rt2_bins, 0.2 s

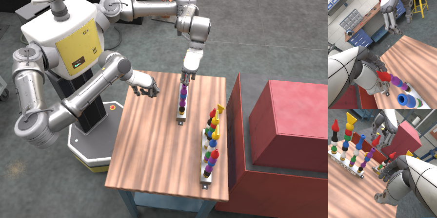R 514 3 322, 0 0 -100, 81 59 0, 41, tips 14 22 134, 26 80 135, 7 80 135, -11 44 71. L 604 184 318, 0 1 -100, -37 93 1, 23, tips 15 -29 134, 26 -69 135, 7 -69 135, -12 -47 60. Base. Camera 987 -465 1196, -34 43 -83, 78 62 0

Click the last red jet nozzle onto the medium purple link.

0 128 128 128 128 128 128 154 128 128 128 128 128 128 128 128 128 128 128 128 128 122 126 128 128 128 235 128 128 128 128 128 128 128 128 128 128 128 128 128 128 128
